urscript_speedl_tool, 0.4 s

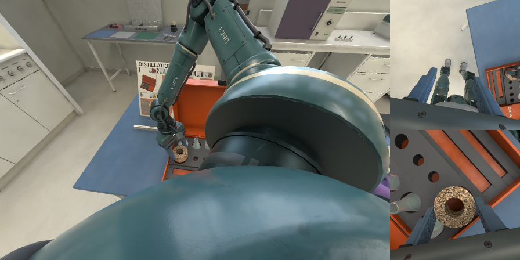R -69 499 302, 24 96 -18, -61 0 -80, 65. L -330 137 28, -8 100 4, 58 1 82, 60. Base. Head -55 50. Camera 570, 0 77 64, 100 0 0

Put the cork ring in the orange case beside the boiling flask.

speedl(in_tool([-0.003, 0.003, 0.005, 0.00, 0.00, 0.00]), a=5) # right
rq_move(114) # right
speedl(in_tool([0.000, 0.000, 0.000, 0.00, 0.00, 0.00]), a=5) # left
rq_move(115) # left
set_base([0.000, 0.000, 0.000])
set_head([0.00, 0.00])
